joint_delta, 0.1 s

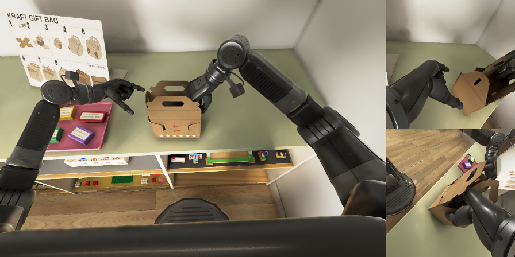R joints 57 24 -52 98 78 -89 -37, 424 -41 930, 3 -12 -99, -12 98 -13, 0, tips 16 40 124, 21 52 125, 4 50 123, -12 49 122, -28 50 109. L joints 24 40 -14 94 91 -62 15, 484 186 929, -19 -79 -58, -97 23 0, 66, tips 15 8 124, 15 -102 125, 6 -44 74, -10 -40 66, -21 -40 59. Torso joints 312. Base. Head -2 57. Camera 73 -2 1389, 52 -2 -85, -4 -100 0

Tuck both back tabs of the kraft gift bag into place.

R513476492451496499486500t503526488i499486494m501496498r500499500l501500500 L501499499499500499500499t500500500i500499500m500500500r500500500l500500499 B500500500
